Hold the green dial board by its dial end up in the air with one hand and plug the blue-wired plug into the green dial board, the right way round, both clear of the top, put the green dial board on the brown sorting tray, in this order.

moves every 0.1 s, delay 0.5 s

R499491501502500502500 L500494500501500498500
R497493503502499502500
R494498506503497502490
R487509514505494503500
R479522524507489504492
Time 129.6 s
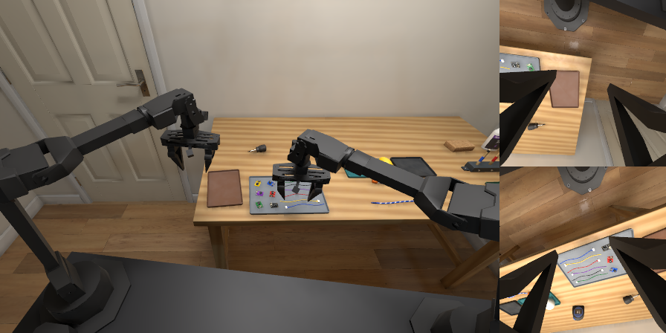C542 R534634363501600499401501512066 L460616375499600499401499512066

R471534532509485504500
R467543536511483504492
R465548538511482504500
R462549538512481504490
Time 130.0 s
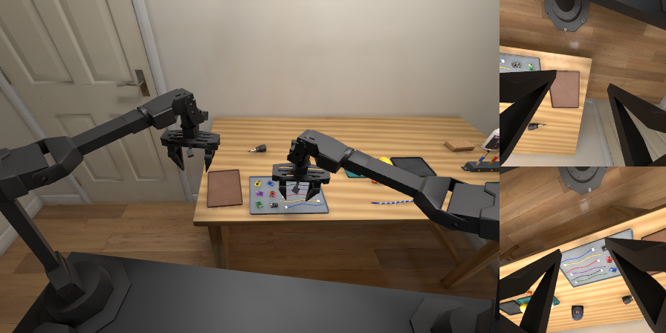C542 R533635364501600499401501510056 L460616375499600499401499512066

R462548538512481503500
R462545536512481503500
R467536531510484503500
R475523525508488503500
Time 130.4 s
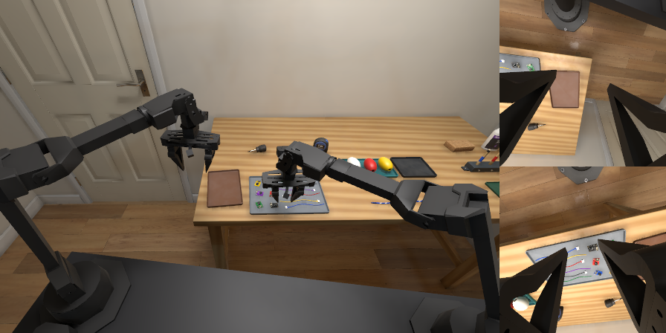C542 R526648373498600507400499494040 L460616375499600499401499512066

R483508518506493503500
R489498512
hold
hold
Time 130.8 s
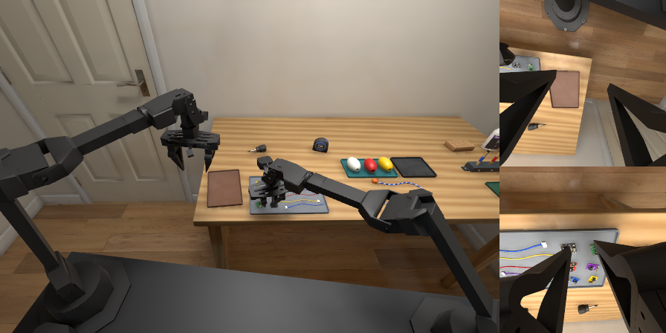C542 R515667384495599516404499472030 L460616375499600499401499512066

hold
R496490505
R496492510504501503500
R495495515504501504500
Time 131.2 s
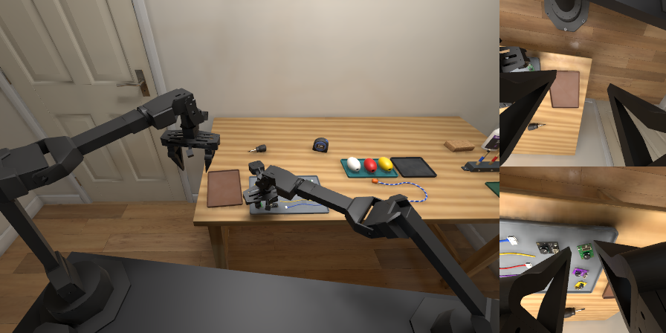C542 R511674388492598519407500464030 L460616375499600499401499512066

R496497518505502505500
R497497518
R498495515504502504500
hold
R496490507
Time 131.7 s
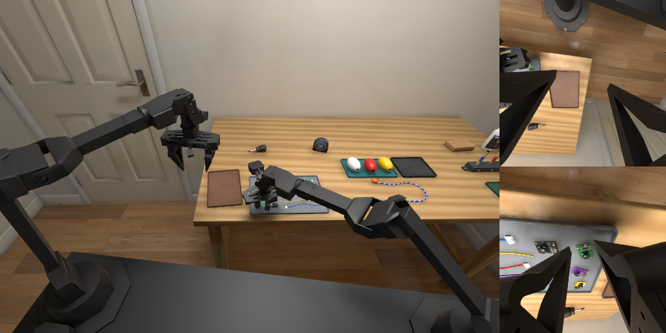C542 R511674389492598520407500465030 L460616375499600499401499512066

hold
hold
hold
hold
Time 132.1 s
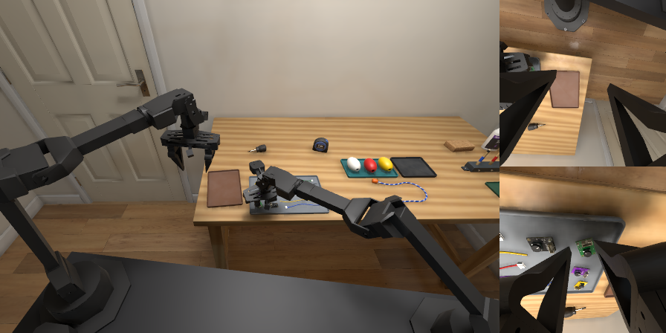C542 R511676393490597522406498466030 L460616375499600499401499512066

R495494503502500502500
R493497501501499502500
R493497500
hold
R494492502502499502500
hold
R495491502
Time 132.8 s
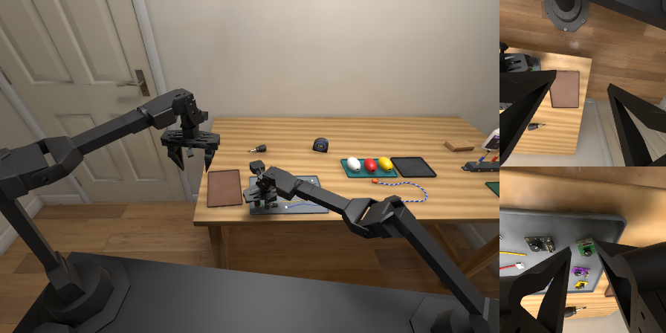C542 R511677393490597523406498466030 L460616375499600499401499512066

hold
R494491503
R494491503503500501500
hold
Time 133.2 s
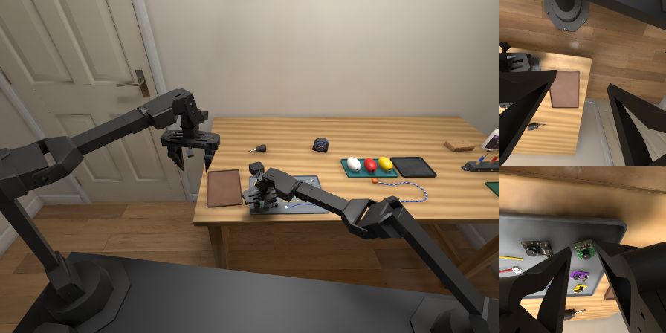C542 R510678393490597522406498466030 L460616375499600499401499512066

hold
hold
R495491502501500502488
hold
hold
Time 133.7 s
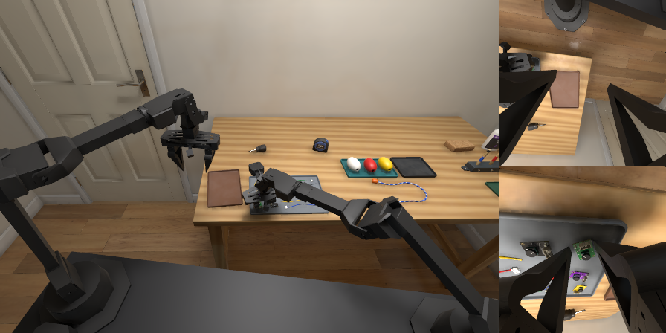C542 R510679393490597523406498466030 L460616375499600499401499512066

R496491502502500501494
hold
hold
L501494501
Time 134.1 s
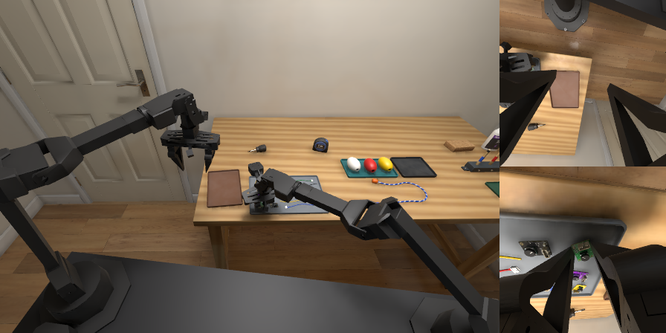C542 R510679393490597523406499466021 L460616375499600499401499512066

R496488502 L504499502498503496500
R496484503502500502500 L510506505493507491490
R495477504502500503500 L521520509485514483500
R495469504503499504500 L530531514478518474484
R494459504504496505500 L540539519475519465500
R494450504505491508500 L546542524475516457490
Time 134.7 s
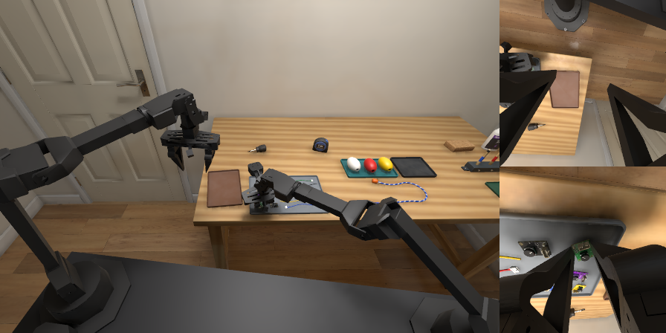C542 R510679393490597523406499466021 L460616375499600499401499512066

R494442503507481513500 L552544529479509450500
R494441502509472517500 L555544533483501447491
R497443500513465521500 L554543532489492449500
R499446498516463522500 L550542526493487455500
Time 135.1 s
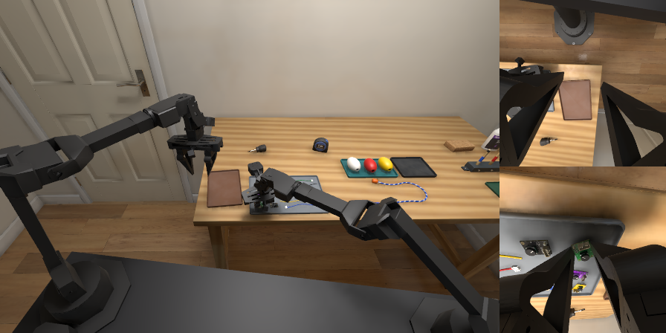C542 R510678393491597522406499466021 L465623376511598483405515526048

R500449497520467521500 L546536517497485466500
R499453496520474519500 L541529509498487477500
R498458496518482516500 L533518502499491487500
R498464497515489512500 L526508497
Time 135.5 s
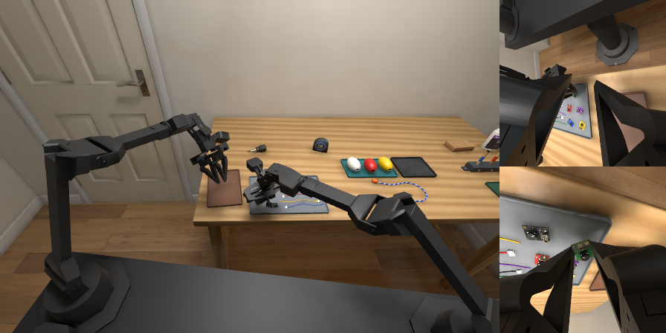C542 R508670391479595522415494447021 L480639384550574455431565530029

R499469500510495509500 L517500497
hold
hold
hold
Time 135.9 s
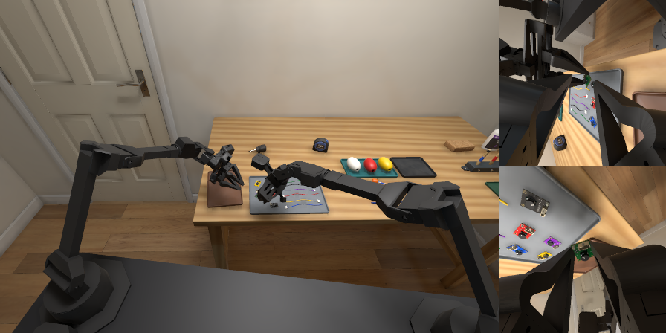C542 R509661390453585523446492416021 L494653391580544460461590519029

hold
L508493503506500496500
L513494503510501494500
L516494503512502493500
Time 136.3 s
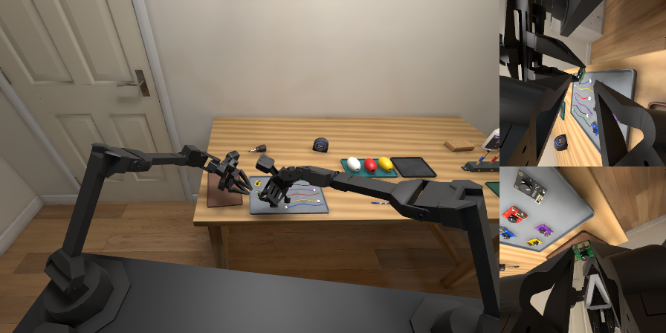C542 R509659388444579525456497410021 L500657389583540462464592517029

L516493502511502494500
L512492503508501495500
hold
hold
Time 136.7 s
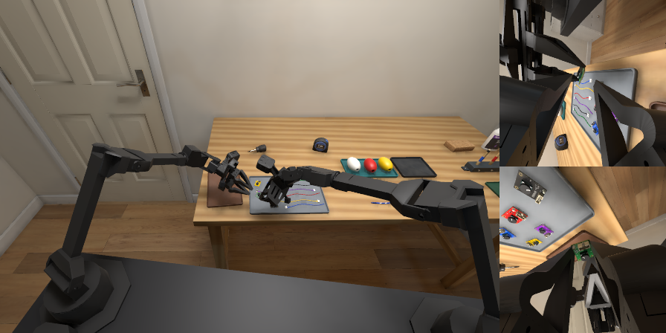C542 R509659388443578525456497410021 L501657390584539463465592519029

hold
hold
L509493501
L515495498502500499500
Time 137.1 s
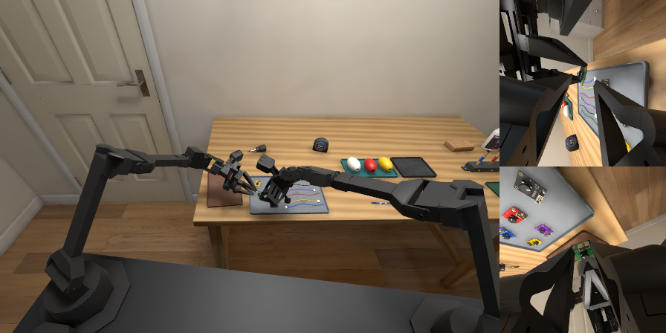C542 R509659388443578525456497410021 L504658389585539464470591528029

L518497496
L518496495501500499500
L513495497501500499500
hold
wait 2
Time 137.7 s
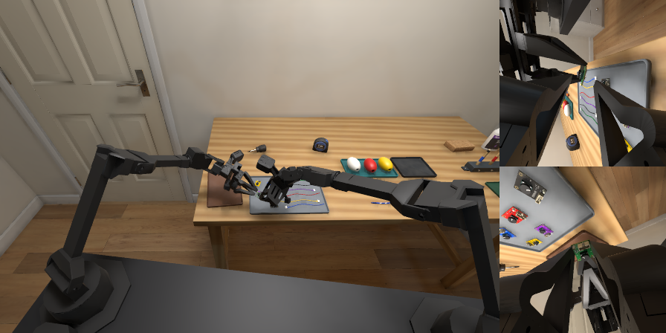C542 R509658388443578525456497410021 L505658390585539465470591529029

hold
L505491502501500498500
L506491501
hold
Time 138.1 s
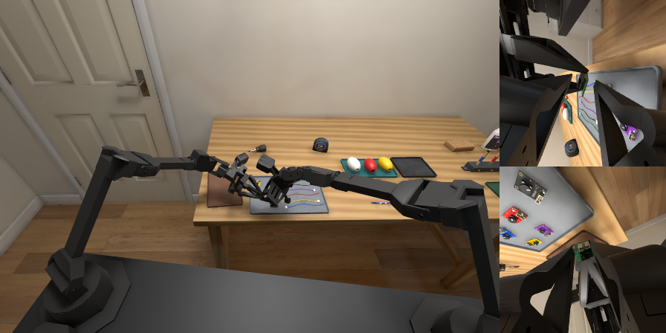C542 R509658388443578525456497410021 L509660387584540464469591528029

hold
L505490501501500497500
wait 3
L504492502501501498471
hold
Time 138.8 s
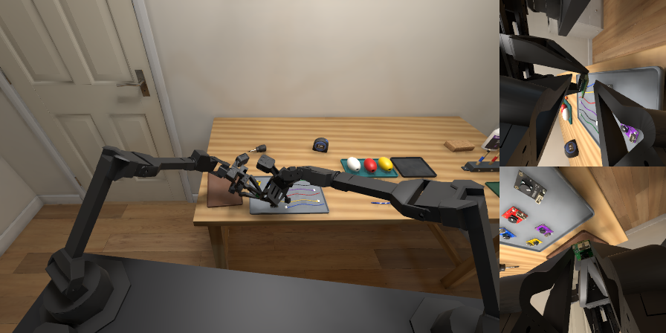C542 R509658388443578525456497410021 L509660387584540464469591528029

hold
hold
hold
hold
R498475504504501503511
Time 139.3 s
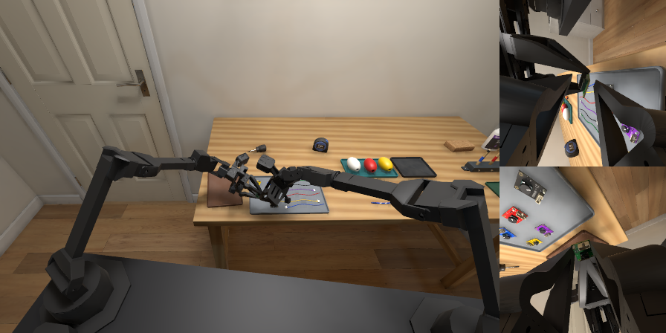C542 R509658388443578525456497410021 L510660387585539464469591528017

hold
hold
R497475503
R498473503 L502490502
R500471501503500504500 L500488502
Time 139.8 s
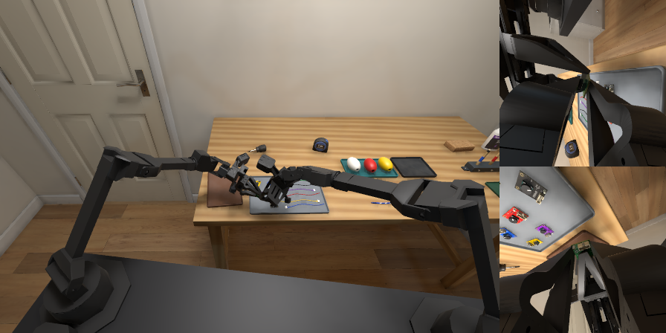C542 R509658388443578525456497411022 L510660387585539464470591528009

R505468500500504504500 L496485504502500498500
R511466500495509504500 L491481508
R516468501488518504497 L486476510502499496500
R520472503480528503500 L482468511501497494500
R522479504474536502500 L480458509498493488500
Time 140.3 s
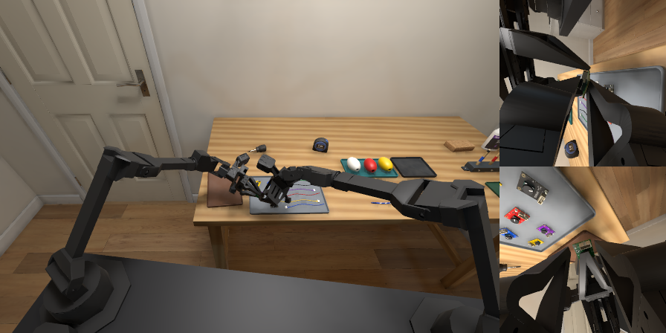C542 R509658388444579526455497411032 L510660387585539464470591527009

R521483506472542502500 L478448506494488480500
R519485509473546501500 L475442503490482474500
R519491509473549499500 L473440501488477471500
R518498509474550497496 L475445500489477474500
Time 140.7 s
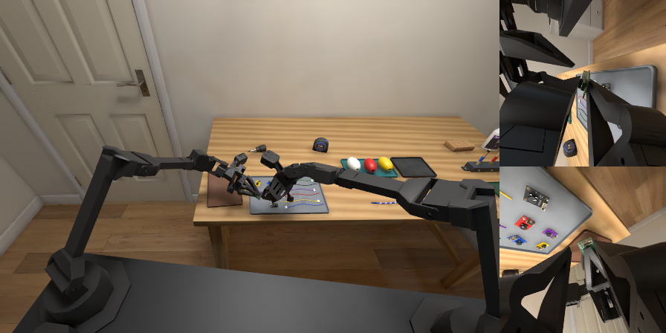C542 R513655387446580524444486418029 L507660388584539463469591526009

R518504509476550495500 L481455500492480479500
R517507510478551493497 L488466500496486486500
R518508510480553492500
R519510510483556491500
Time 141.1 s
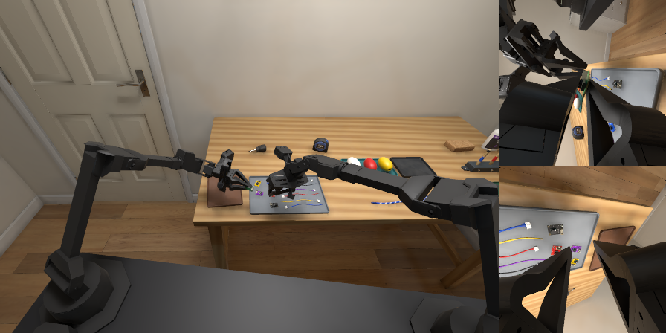C542 R520655388456588519413464465029 L500650389594519472484598514009

R520512509485558490500
R519512509488557490497
R518511508490554490500
R515507508494546491500 L500482499503500497500
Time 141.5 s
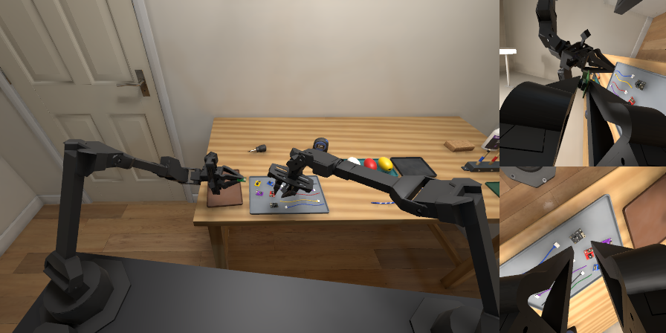C542 R526659389472595512410470532023 L494641389600499492501600502009

R512504507496535492500
R508499507499522495500
R503496505
R501493505
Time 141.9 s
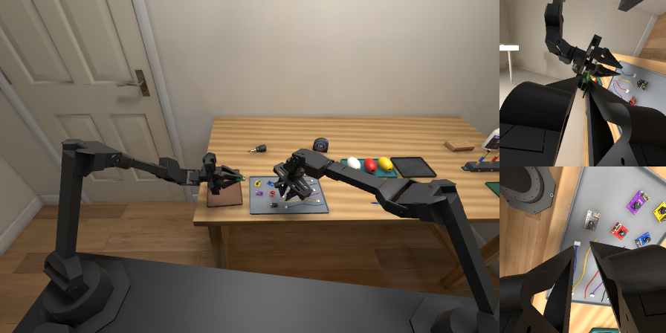C542 R532666390490599506449490586020 L493640389600498494502600501009

hold
hold
hold
R499495504502501503500
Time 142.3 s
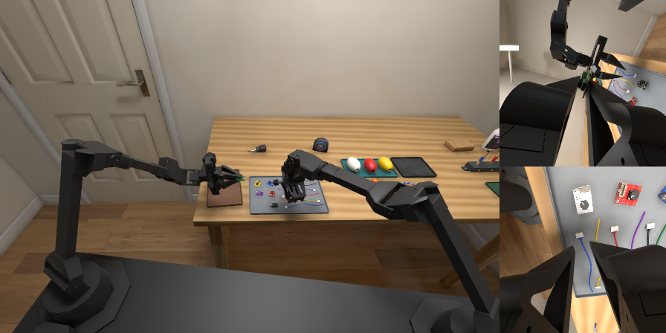C542 R536669391501600501485499599020 L493640389600498493502600501009

R499499503503501504500
R499502503503501505500
R499499502503500505500
R498493503504500505500
R498488504504500505500
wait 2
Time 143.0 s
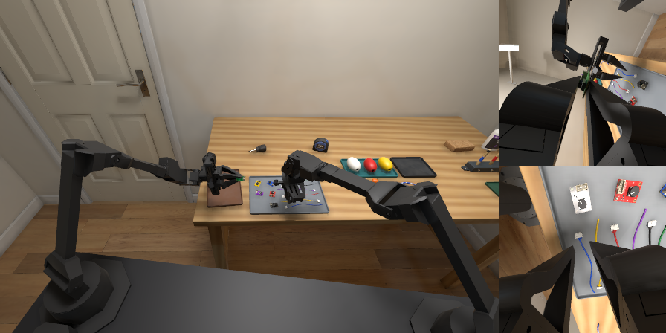C542 R536671391501600501487499599020 L493640389600498493502600501009

hold
hold
hold
hold
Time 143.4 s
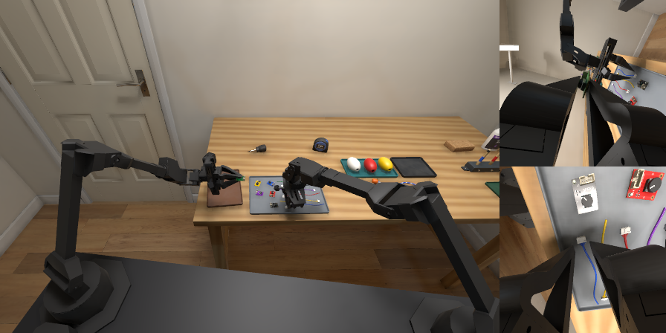C542 R537677390499600501487499599020 L493640389600498493502600501009

hold
R496488506503500503500
R496496505502499503500
R496498505
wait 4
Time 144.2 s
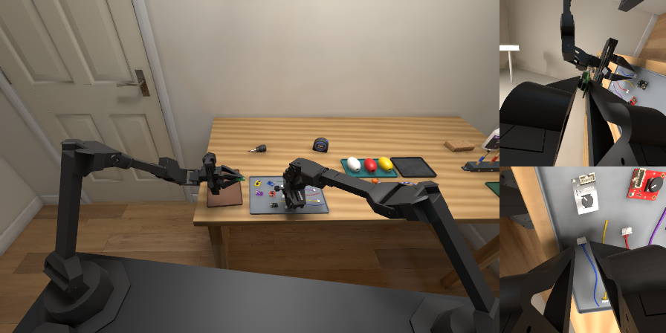C542 R537677390498600501487498599020 L493640389600498493502600501009

R500495504501501501500
R501496504501501500500
L501484500
hold
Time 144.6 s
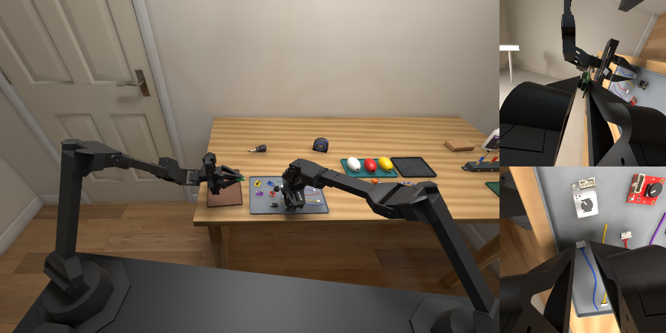C542 R536678391496600502486498599020 L493640389600498493502600501009

hold
hold
hold
R499493504501500501480
hold
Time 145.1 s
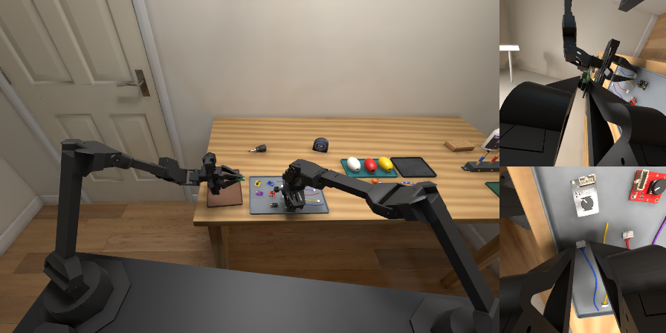C542 R536679391497600501487498599020 L493640389600498493502600501009

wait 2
R498490505
R498487505502500502500
R497480506
R496470507503500503500
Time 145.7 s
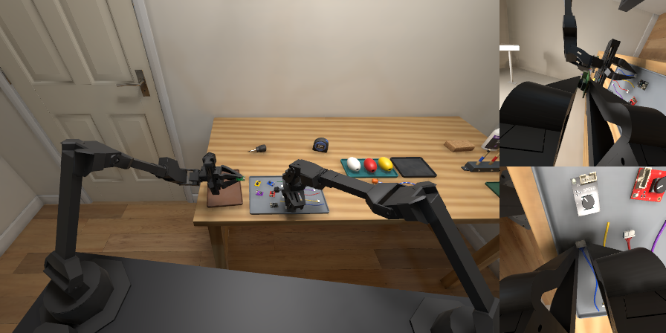C542 R537679391497600501487499599011 L493640389600498494502600501009

R494456507504500504500
R491441506505499505500
R486426505505495507500
R481418502503488510500
R478423499501477514500
R477435497499464520500
R479446498499455526500
